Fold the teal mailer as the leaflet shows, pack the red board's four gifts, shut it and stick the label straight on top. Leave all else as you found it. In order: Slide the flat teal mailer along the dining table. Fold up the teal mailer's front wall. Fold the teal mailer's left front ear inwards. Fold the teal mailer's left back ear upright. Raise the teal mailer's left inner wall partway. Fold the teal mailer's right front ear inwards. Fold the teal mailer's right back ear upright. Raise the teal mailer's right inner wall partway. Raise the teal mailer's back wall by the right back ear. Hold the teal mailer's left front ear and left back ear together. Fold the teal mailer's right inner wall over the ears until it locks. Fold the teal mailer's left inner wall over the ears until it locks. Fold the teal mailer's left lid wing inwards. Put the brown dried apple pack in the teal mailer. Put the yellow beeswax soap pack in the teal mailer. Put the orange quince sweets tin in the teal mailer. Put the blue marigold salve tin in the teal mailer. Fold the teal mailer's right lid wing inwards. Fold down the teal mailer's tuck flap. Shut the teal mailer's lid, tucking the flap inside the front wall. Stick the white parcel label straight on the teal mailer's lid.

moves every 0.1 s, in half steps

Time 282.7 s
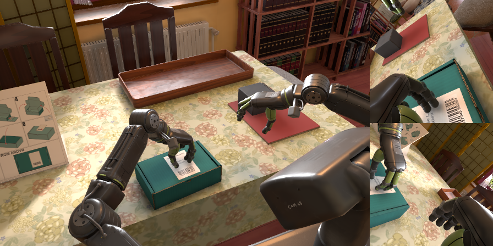C536 R548654460476596514416472546070t515504624i521589625m504590625r487590621l472591609e645638412 L490677444500600500422500438030t515475624i523431625m506431625r490460566l478461559e444649365

R511494504 L516476464e483492483
L518490460e481494482
L516506464
R499500498 L508524479
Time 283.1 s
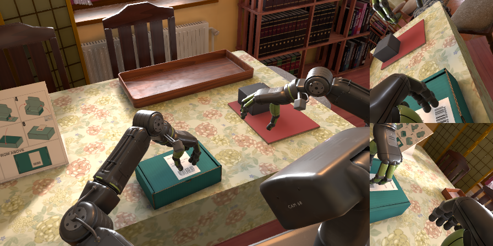C536 R550653461477597512414474544070t515504624i521589625m504590625r487590621l472591609e645637412 L493674438500600500422500438030t515475624i523431625m506431625r490460566l478461559e441648361

L503530492
L500520497
hold
hold
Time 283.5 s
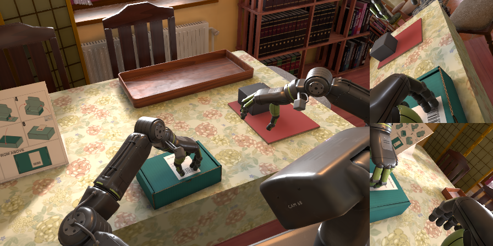C536 R550653461477597512414474544070t515504624i521589625m504590625r487590621l472591609e645638412 L494679436500600500422500438029t515475624i523431625m506431625r490460566l478461559e440651360

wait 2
R497498497 Li501500500m501499501
hold
R497498497 Lt500501500
Li500499500
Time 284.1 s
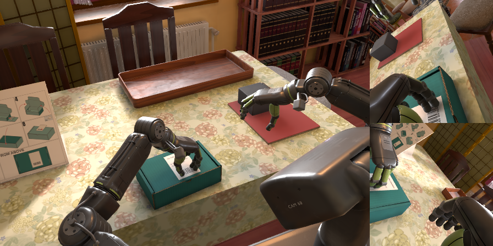C536 R550653461477597512414474544070t515504624i521589625m504590625r487590621l472591609e645638412 L494679437500600500422500438029t515476624i524431625m507431625r490460566l478461559e440651360

hold
L499500496
L499484496m500499501
L496460495500498500500t499507500i500494500m500492501
L482432489503490497500t500518500i500482500m499481500
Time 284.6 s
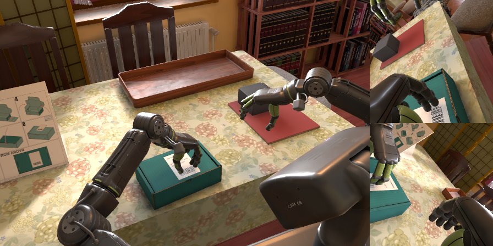C536 R550654461477597512414474544070t515504624i521589625m504590625r487590621l472591609e645638412 L493673436500600500423500437037t515479624i524427625m507427626r490460566l478461559e440649360

L463420476505482496500t500519500i500482500m500481500
L439436463506478495500
L422458454506478495500t500506500
L414472450506478495500e452494425
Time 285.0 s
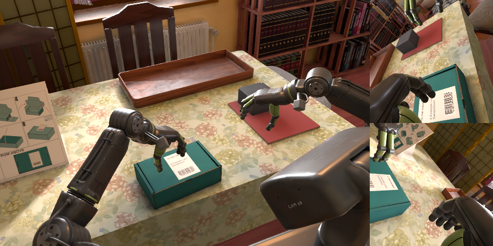C536 R550653461477597512414474544070t515504624i521589625m504590625r487590621l472591609e645638412 L482662429503600505432505426069t515495624i524412625m507410626r490460566l478461559e432645350

L414476450506478495500e457496421
L413478449507478496500e461494417
Re502494499 L414478448505476496500
L415478449505476496500
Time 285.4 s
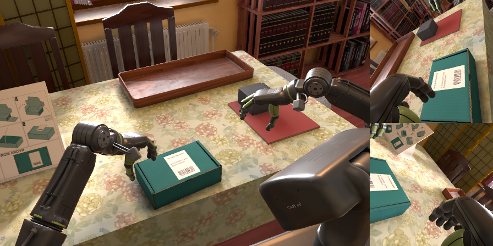C536 R550653461477597512414474544070t515504624i521589625m504590625r487590621l472591609e645637412 L461656417505599511449512415070t515496624i524411625m507410626r490460566l478461559e423644331

L415478449506478495500
L415480449506478495500
L419480454505480496500
L451488471502488499500
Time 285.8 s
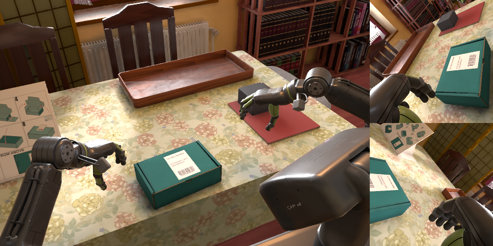C536 R549653461477597512414474544070t515504624i521589625m504590625r487590621l472591609e645637412 L443652407507598516463517409070t515496624i524411625m507410626r490460566l478461559e420643314

L485494489
hold
hold
hold
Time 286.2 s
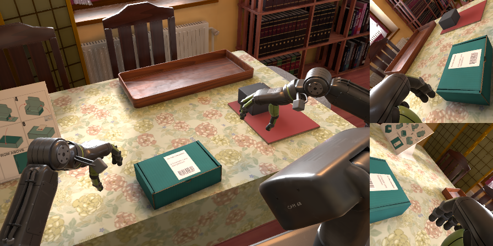C536 R550653461477597512414474544070t515504624i521589625m504590625r487590621l472591609e645637412 L442652407507599516463517409070t515496624i524411625m507410626r490460566l478461559e420643313

L502498499
hold
hold
hold
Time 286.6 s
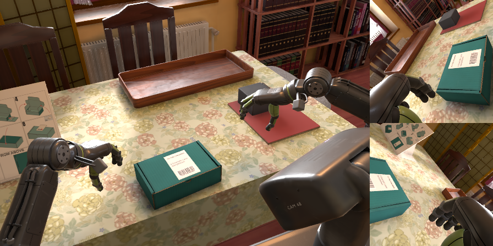C536 R549653461477597512414474544070t515504624i521589625m504590625r487590621l472591609e645637412 L442652407507599516463517409070t515496624i524411625m507410626r490460566l478461559e420643313

hold
hold
hold
hold
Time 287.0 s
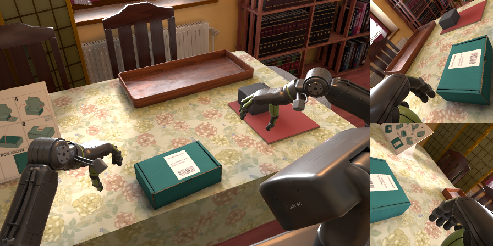C536 R549653461477597512414474544070t515504624i521589625m504590625r487590621l472591609e645637412 L442652407507599516463517409070t515496624i524411625m507410626r490460566l478461559e420643313

done
